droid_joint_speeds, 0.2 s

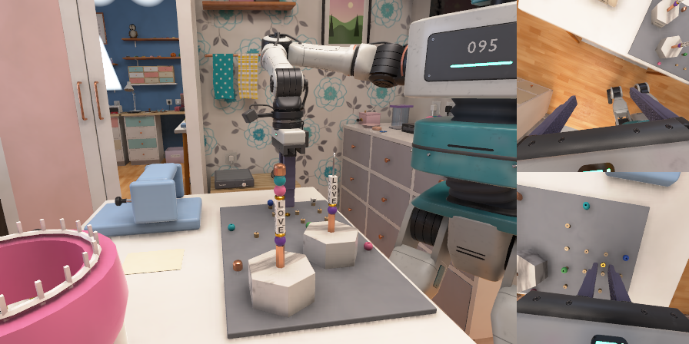R joints 112 60 -124 120 -88 72 -92, 385 -274 830, 0 0 -100, -51 -86 0, 25. L joints 131 55 -100 115 -59 101 -118, 355 234 1065, 0 0 -100, 0 -100 0, 128. Torso joints 305. Base. Camera 868 231 1078, -60 -76 -25, -78 63 -2

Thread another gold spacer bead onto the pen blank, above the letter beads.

[-0.16, -0.03, -0.05, -0.04, -0.15, -0.14, 0.03, 0.81, 0.00, 0.00, 0.00, 0.00, 0.00, 0.00, 0.00, 0.00, 0.000, 0.000, 0.000, 0.00]
